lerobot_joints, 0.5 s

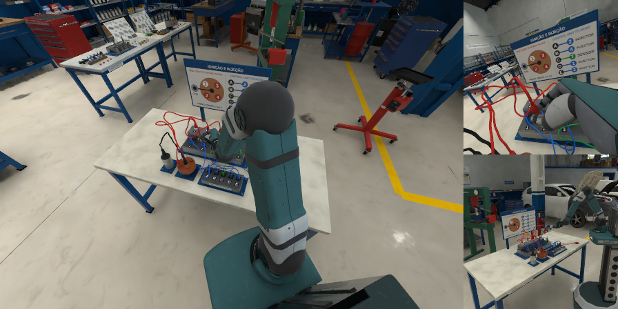R joints -6 22 132 -41 69, 620 93 1063, 59 62 -51, 74 -68 3, 1, tips 16 36 124, 15 60 125, 7 45 63. Torso joints 673. Base. Head -19 49. Camera 13 147 1622, 62 -22 -76, -33 -94 0
{"j1.pos": -5.7, "j2.pos": 22.1, "j3.pos": 132.0, "j4.pos": -40.9, "j5.pos": 69.1, "grip.pos": 1, "thumb_x.pos": 15.6, "thumb_y.pos": 36.5, "thumb_z.pos": 124.0, "index_x.pos": 15.5, "index_y.pos": 60.4, "index_z.pos": 125.5, "middle_x.pos": 6.6, "middle_y.pos": 44.9, "middle_z.pos": 62.5, "t1.pos": 673.3, "forward.pos": 0.0, "left.pos": 0.0, "turn_left.pos": 0.0, "pan.pos": -19.3, "tilt.pos": 49.3}

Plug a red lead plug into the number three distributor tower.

{"j1.pos": -11.9, "j2.pos": 39.8, "j3.pos": 123.1, "j4.pos": -49.9, "j5.pos": 68.9, "grip.pos": 0, "thumb_x.pos": 19.3, "thumb_y.pos": 60.1, "thumb_z.pos": 114.1, "index_x.pos": 20.5, "index_y.pos": 36.5, "index_z.pos": 115.3, "middle_x.pos": 6.5, "middle_y.pos": 45.0, "middle_z.pos": 63.0, "t1.pos": 673.3, "forward.pos": 0.1, "left.pos": 0.0, "turn_left.pos": 0.0, "pan.pos": -19.3, "tilt.pos": 49.2}
